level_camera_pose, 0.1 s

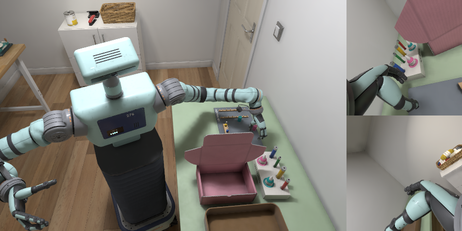R -319 535 231, 99 -10 10, 10 2 -99, 81, tips 13 -10 103, 18 89 104, 3 90 105. L 405 896 733, -5 100 1, -54 -4 84, 51, tips 13 -7 105, 20 -71 105, 5 -71 105. Base. Camera 1804, -1 72 70, 100 2 0
R420634308599490510510502401081t500500500i500500500m500500500 L601724433495600501446496584051t500500500i500500500m500500500 B500500500

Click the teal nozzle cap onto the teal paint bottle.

L600725443499600506436495576052
